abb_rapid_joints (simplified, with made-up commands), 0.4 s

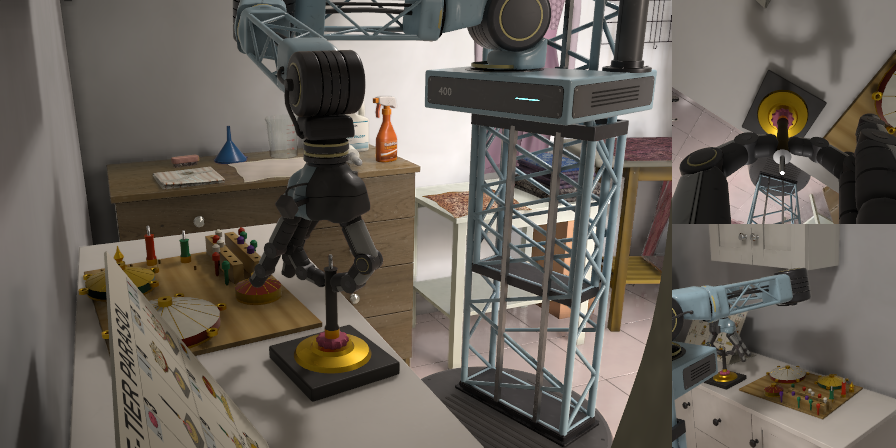R joints 28 87 79 101 -90 79 146, 697 220 927, 1 0 -100, 29 -96 0, 10, tips 0 -19 157, 30 105 172, 0 14 159, -30 95 176. Torso joints 638. Base. Camera 1205 898 1283, -58 -76 -30, -79 61 -2
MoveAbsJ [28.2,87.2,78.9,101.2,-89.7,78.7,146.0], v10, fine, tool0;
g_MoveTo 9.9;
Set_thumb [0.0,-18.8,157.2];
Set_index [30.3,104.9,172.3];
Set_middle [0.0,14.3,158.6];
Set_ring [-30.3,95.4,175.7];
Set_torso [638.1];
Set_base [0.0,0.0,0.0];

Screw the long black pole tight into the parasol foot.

MoveAbsJ [28.3,87.4,78.6,101.1,-89.5,78.3,148.1], v10, fine, tool0;
g_MoveTo 0.0;
Set_thumb [0.0,-0.5,145.2];
Set_index [30.3,108.5,169.6];
Set_middle [0.0,-12.7,141.5];
Set_ring [-30.3,94.6,175.7];
